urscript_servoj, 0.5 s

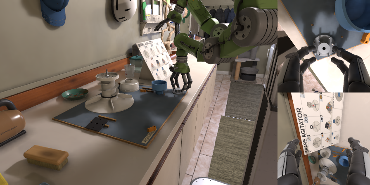R joints 17 -32 94 78 129 147 -71, 488 -288 1225, 47 0 -88, -88 1 -47, 126, tips 18 -74 147, 18 74 147, -18 74 147, -18 -74 147. L joints -50 -26 76 47 139 120 -17, 329 -96 948, 0 0 -100, 90 -44 0, 44, tips 18 30 147, 18 -30 147, -18 -30 147, -18 29 146. Torso joints 844. Base. Camera 79 870 1299, 44 -82 -36, -89 -46 -3
servoj([0.3017, -0.5549, 1.6325, 1.3570, 2.2558, 2.5676, -1.2421]) # right
rq_move(0) # right
set_thumb([0.018, -0.074, 0.147]) # right
set_index([0.018, 0.074, 0.147]) # right
set_middle([-0.018, 0.074, 0.147]) # right
set_ring([-0.018, -0.074, 0.147]) # right
servoj([-0.8697, -0.4595, 1.3272, 0.8270, 2.4262, 2.0961, -0.2975]) # left
rq_move(166) # left
set_thumb([0.018, 0.030, 0.147]) # left
set_index([0.018, -0.030, 0.147]) # left
set_middle([-0.018, -0.030, 0.147]) # left
set_ring([-0.018, 0.029, 0.146]) # left
set_torso([0.844])
set_base([0.000, 0.000, 0.0000])

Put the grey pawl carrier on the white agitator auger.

servoj([-0.8708, -0.4573, 1.3213, 0.8288, 2.4304, 2.0892, -0.2925]) # left
rq_move(191) # left
set_thumb([0.018, 0.021, 0.147]) # left
set_index([0.018, -0.022, 0.147]) # left
set_middle([-0.018, -0.022, 0.147]) # left
set_ring([-0.018, 0.021, 0.146]) # left
set_base([0.000, 0.000, -0.0002])
